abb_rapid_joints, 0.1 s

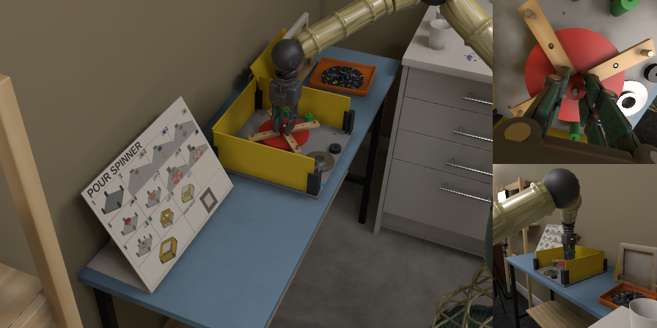R joints 123 26 56 91 -59 -74 -36, 801 -80 83, 0 0 -100, -100 5 0, 24. Torso joints 461. Base. Camera 331 1327 1173, 30 -71 -64, -92 -38 -1
MoveAbsJ [123.5,26.2,56.3,90.6,-59.5,-74.5,-36.1], vmax, fine, tool0;
g_MoveTo 24.5;
Set_torso [461.0];
Set_base [0.0,0.0,0.0];

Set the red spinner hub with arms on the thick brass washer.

MoveAbsJ [123.2,26.2,55.9,91.0,-59.8,-73.7,-35.9], vmax, fine, tool0;
g_MoveTo 0.0;
